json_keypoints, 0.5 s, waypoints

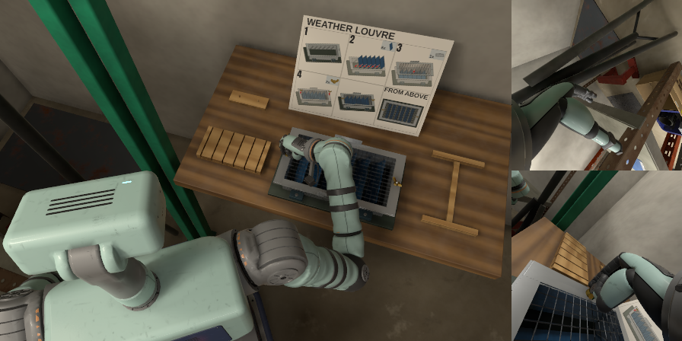R 370 -377 949, 28 17 -95, 79 52 33, 0, tips 18 37 68, 14 41 104, 5 37 63. L 342 207 738, -46 74 -49, -87 -27 40, 81, tips 13 10 103, 18 -89 104, 3 -90 105. Base. Camera -167 -179 1968, 44 -9 -89, -28 -96 -5
{"right": {"points": [337.2, -397.9, 1062.5, 362.5, -382.3, 945.8, 378.3, -372.0, 952.3], "thumb": [17.8, 36.8, 67.8], "index": [14.3, 41.3, 104.1], "middle": [5.0, 36.6, 62.7]}, "left": {"points": [396.4, 117.7, 796.8, 297.6, 193.2, 758.3, 385.5, 220.4, 717.7], "thumb": [12.7, 10.3, 103.3], "index": [17.8, -89.0, 104.3], "middle": [3.4, -89.5, 105.2]}, "base": [0.0, 0.0, 0.000]}

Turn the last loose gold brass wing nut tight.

{"right": {"points": [331.5, -395.9, 1091.1, 356.2, -379.5, 974.4, 372.0, -369.3, 980.9], "thumb": [18.2, 37.0, 67.1], "index": [14.2, 40.1, 104.5], "middle": [4.8, 36.5, 62.7]}, "left": {"points": [396.9, 117.1, 796.8, 298.1, 192.6, 758.4, 386.0, 219.9, 717.8], "thumb": [12.7, 10.2, 103.3], "middle": [3.4, -89.4, 105.3]}, "base": [-0.1, 0.2, 0.001]}
